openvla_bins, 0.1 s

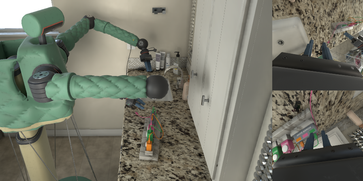R 45 103 1682, 74 54 39, 21 -74 63, 26. L 101 -160 1916, 25 97 -7, -53 7 -84, 30. Base. Camera 1074, -2 -86 -50

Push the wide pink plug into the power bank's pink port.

126 127 133 143 124 142 60 128 128 129 128 128 128 69 128 128 128
